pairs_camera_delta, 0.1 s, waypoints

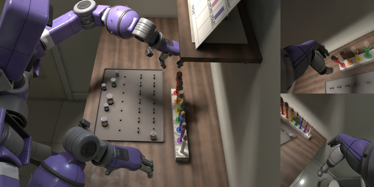R -35 222 849, 1 65 76, 99 -10 8, 96, tips 15 -12 123, 21 106 124, 4 106 125, -13 107 122. L 130 -118 1196, 5 58 81, -99 16 -5, 46, tips 15 -16 124, 24 -77 125, 6 -77 125, -10 -40 65. Base. Camera 1055, -1 -64 -77

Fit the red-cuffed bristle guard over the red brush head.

R: position x=+0 y=+0 z=+1 rotation rx=-0.1 ry=+0.0 rz=+0.0 | L: position x=-54 y=+11 z=+14 rotation rx=-0.7 ry=+8.4 rz=+10.7 grip=+1 thumb thumb_x=+0 thumb_y=+0 thumb_z=+0 index index_x=+0 index_y=+0 index_z=+0 middle middle_x=+0 middle_y=+0 middle_z=+1 ring ring_x=+0 ring_y=+0 ring_z=+1 | base forward=+0 left=+0 turn_left=+0.0
